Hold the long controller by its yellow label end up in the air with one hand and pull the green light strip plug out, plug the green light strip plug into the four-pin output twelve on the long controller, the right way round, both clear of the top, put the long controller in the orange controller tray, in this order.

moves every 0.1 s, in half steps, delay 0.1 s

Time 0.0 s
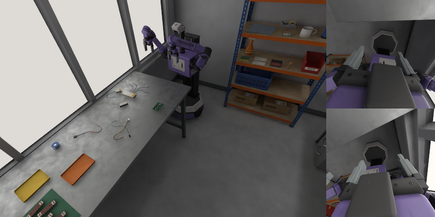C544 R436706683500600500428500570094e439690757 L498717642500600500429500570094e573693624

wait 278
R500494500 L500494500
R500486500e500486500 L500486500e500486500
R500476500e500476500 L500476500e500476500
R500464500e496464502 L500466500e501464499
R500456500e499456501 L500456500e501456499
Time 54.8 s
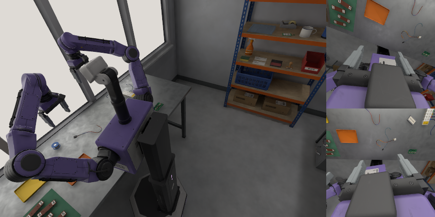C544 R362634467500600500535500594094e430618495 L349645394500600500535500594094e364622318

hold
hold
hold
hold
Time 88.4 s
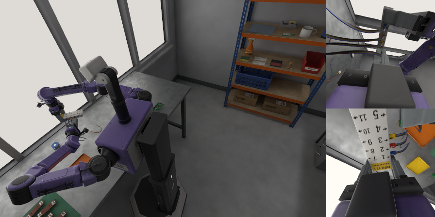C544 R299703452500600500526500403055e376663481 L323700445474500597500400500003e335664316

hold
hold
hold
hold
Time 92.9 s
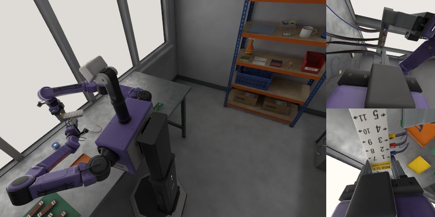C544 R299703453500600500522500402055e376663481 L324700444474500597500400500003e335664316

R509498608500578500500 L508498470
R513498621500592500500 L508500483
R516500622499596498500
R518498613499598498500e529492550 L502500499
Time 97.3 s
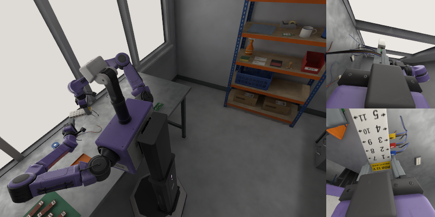C544 R341703465500600500471500596055e413634506 L317701446471501596500400501003e334664318

L501496502502502499500
L502496504502504499500
L501496506
L499498507
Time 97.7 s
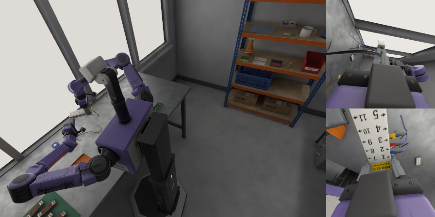C544 R341702465500600500471500596055e413634506 L317700447472500596500400500003e334664318

L500498509
L500498509
L500498509
L497498508
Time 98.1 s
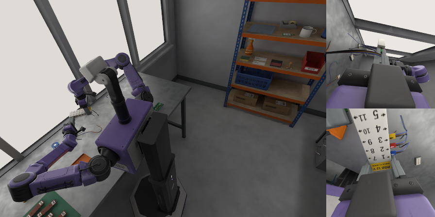C544 R341702465500600500472500596055e413634506 L317700448473500596500400500003e334664319

L497498508
L498500510
R502498499498498501500 L498500510
L496500511
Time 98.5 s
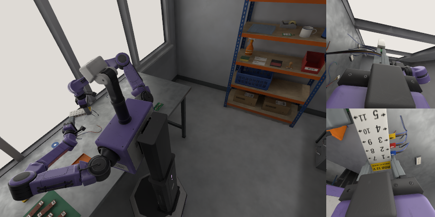C544 R341702465500600500473500596055e413634506 L317700449473500596500400500003e333664320

L497498512
L497500512
L497500512
L497500512
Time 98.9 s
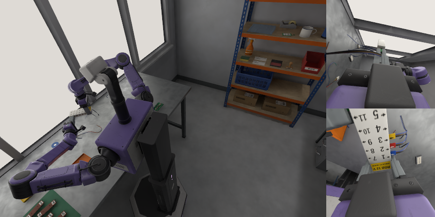C544 R341702466500600500475500597055e413633506 L316700450473500596500400500003e333664321

L497500512500502500500
L497498512
hold
hold
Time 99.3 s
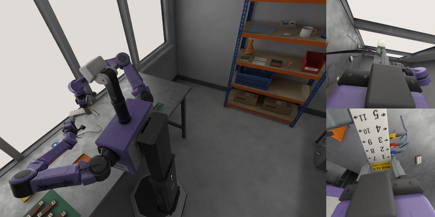C544 R341702466500600500475500597055e413633506 L316700451473500596500400500003e332664323

L499500507
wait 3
L502500499500498500500
L504500494
L504500489
L503500488500498500500
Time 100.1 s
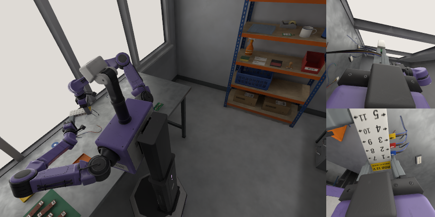C544 R341702466500600500474500597055e413633506 L316700451473500596500400500003e332664322

L504500489
L502500490
hold
hold
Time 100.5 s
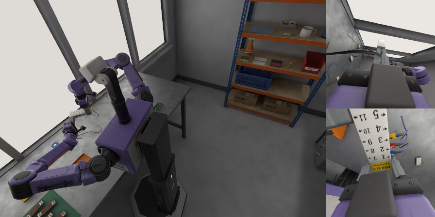C544 R341702465500600500471500596055e413634506 L317700449472500596500400500003e333664321

hold
hold
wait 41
L500500500500498500521
L498500501
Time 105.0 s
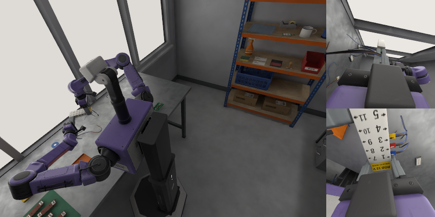C544 R341702465500600499471501596055e413634506 L317700449472500596500400500005e333664321

hold
R500500500 L502500499
L509500491
L518500481
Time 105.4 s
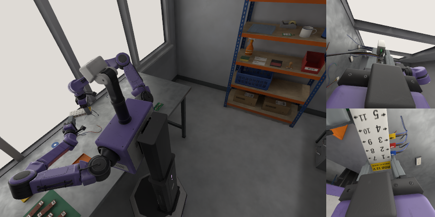C544 R341702465500600500472500596055e413634506 L317700449471500596500400500024e333664321

L525500464
L529500443e523508444
L530500412e541516407
L526498383500498500521e566526374
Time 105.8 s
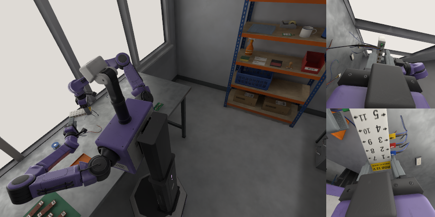C544 R341703465500600499472501596055e413634506 L320700443471500596500400500024e335664316

L509498364500494500500e590536354
R501498497 L490496357500492500500e613552352
L472494357500490500500e634574360
L466494362502490499500
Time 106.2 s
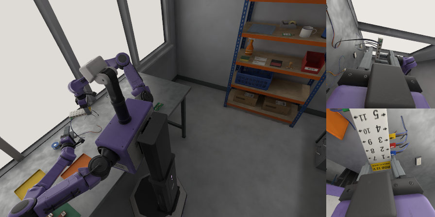C544 R341702465500600499472500596055e413634506 L321700421468500595500400500045e347669294

L465496380500490500500
L470498400500492500500
L472500414500492500500
L470500415500492500500
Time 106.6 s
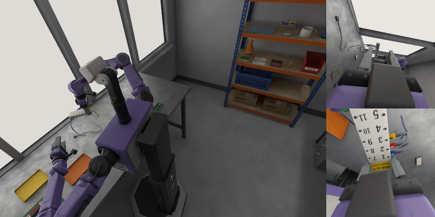C544 R341702465500600499472500596055e413634506 L317699403464499593500400499045e370682277

L464500396499490498500e586490472
L461500375497490499500
L460500360497490499500
L462498363498490501500
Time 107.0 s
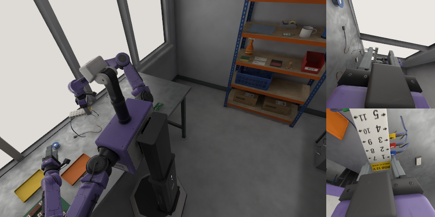C544 R341702465500600499472501596055e413634506 L310699384458499591500400499045e384683272

L467496383498492501500
L474496413500494500500
L485498448500496500500
hold
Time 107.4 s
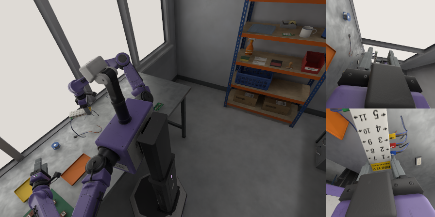C544 R341702465500600500472500596055e413634506 L305698367454500589500400500045e396678270

hold
hold
hold
hold
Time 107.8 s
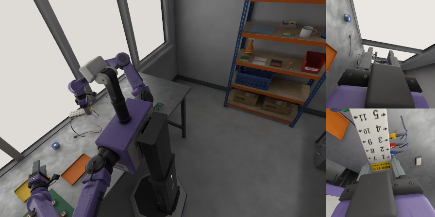C544 R341702465500600500472500596055e413634506 L304698364453500588500400500045e398678270

hold
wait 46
R496498476501496502500
R489498448501492502500
R480498408500486500500e449490451
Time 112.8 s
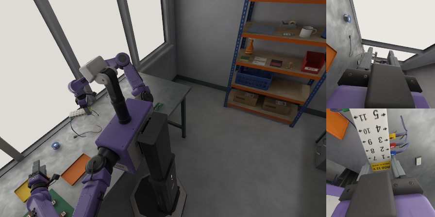C544 R341702464500600500471500596055e413634506 L304698364453500588500400500045e398678270

R472500376500480500500e433494434 L499500498
R468500356500470500500e424498420
R467502350501464502500e423504412
R467508350499458503500
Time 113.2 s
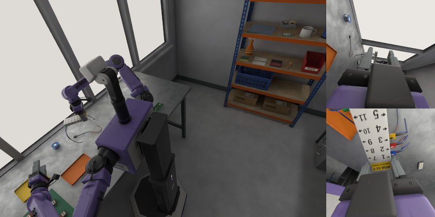C544 R337702447500600500462500592055e403632496 L304698364453500588500400500045e398678270

R469518354498458501500
R469538358498456501500
R470558366498456501500e428548410
R474586380499452503500e431564421
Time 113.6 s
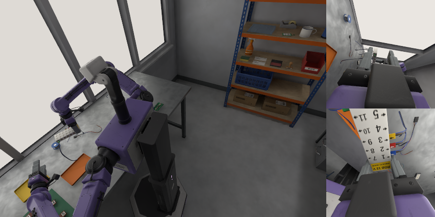C544 R331705423501600501441500581055e390635480 L304698364453500588500400500045e398678270

R479606400499452503500e437576434
R484626426497456503500
R488638450497464503500
R494648472e464578475
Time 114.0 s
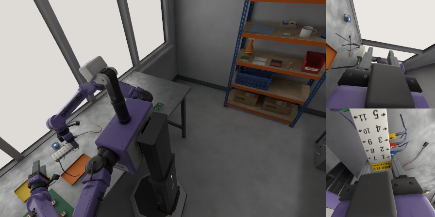C544 R327721405500600501422500562055e379646467 L304698364453500588500400500045e398678270

R497648488499488503500e469578481
R499636498e475574489
R501618502
R499592503
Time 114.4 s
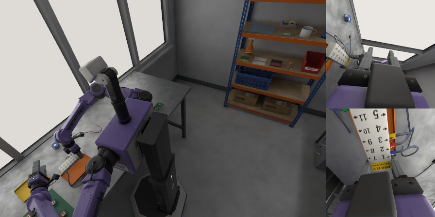C544 R327745401500600500416500554055e374659463 L304698364453500588500400500045e398678270

R501568502
R499540503
hold
hold
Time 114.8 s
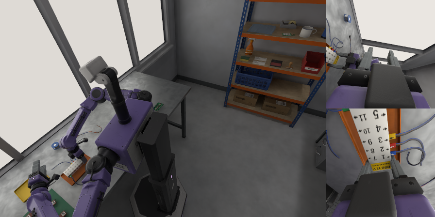C544 R327758401499600500416499554055e372666461 L304698364453500588500400500045e398678270

hold
hold
hold
hold
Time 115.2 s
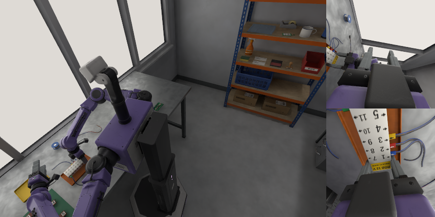C544 R326759401499600500416499554055e372666461 L304698364453500588500400500045e398678270

hold
hold
hold
hold
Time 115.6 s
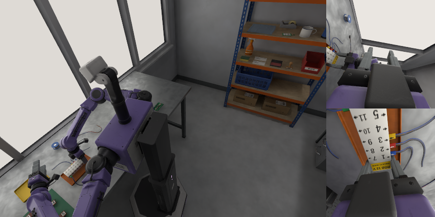C544 R326759401499600500416499554055e372666461 L304698364453500588500400500045e398678270

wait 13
R500510500
R502518499499498498500
R502526499
R502528499
R501524502
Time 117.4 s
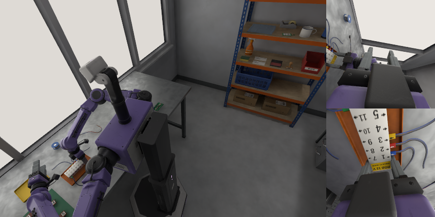C544 R327761401500600500415500553055e372668461 L304698364453500588500400500045e398678270

R501520502
hold
hold
hold
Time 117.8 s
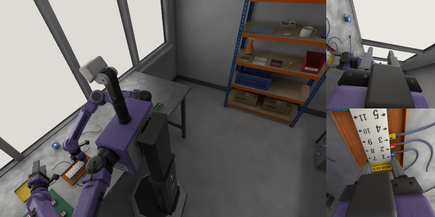C544 R327765401500600500415500553055e371670460 L304698364453500588500400500045e398678270

hold
R500500500500500500521
hold
hold
hold
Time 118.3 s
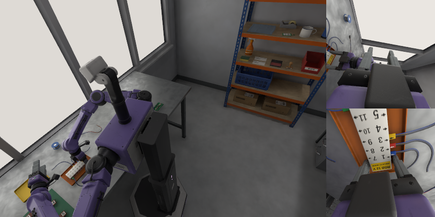C544 R327765401500600500415500553076e371670460 L304698364453500588500400500045e398678270

R500498500
R500482500
R500458500e502482510
R500424500
R501396502
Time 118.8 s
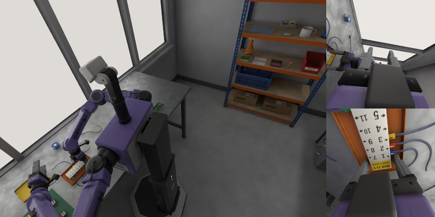C544 R327763401500600500415500553076e372669460 L304698364453500588500400500045e398678270

R501378502
R501374502e519434518
R500388500e517448514
R500410500499500498500
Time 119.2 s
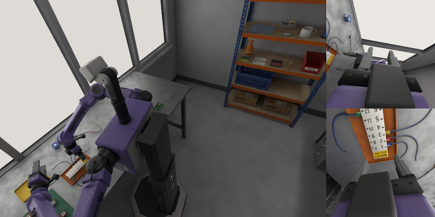C544 R327745401499600500415499553076e374658463 L304698364453500588500400500045e398678270

R500444500
hold
hold
hold
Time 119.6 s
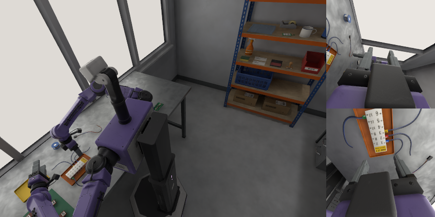C544 R327733401500600500415500553076e376653465 L304698364453500588500400500045e398678270

hold
hold
hold
hold
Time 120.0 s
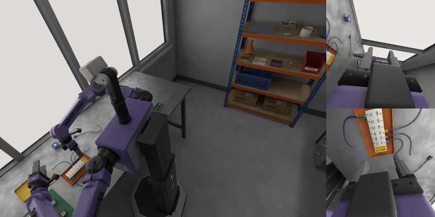C544 R327733401500600500415500553076e376653465 L304698364453500588500400500045e398678270

hold
hold
hold
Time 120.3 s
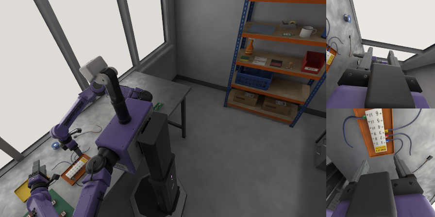C544 R327733401500600500415500553076e376653465 L304698364453500588500400500045e398678270

hold
hold
hold
hold
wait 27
done
